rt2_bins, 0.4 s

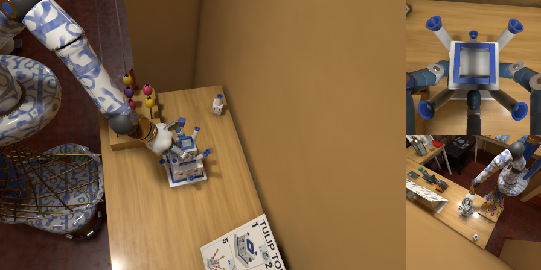R 588 -251 930, 59 2 -81, -35 -90 -27, 49, tips 0 -40 147, 32 23 147, -16 10 141. Base. Camera 484 -701 1794, 19 48 -86, 97 -22 9

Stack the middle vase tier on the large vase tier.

0 110 129 152 128 128 128 120 128 121 128 133 129 128 112 137 132 128 128 128
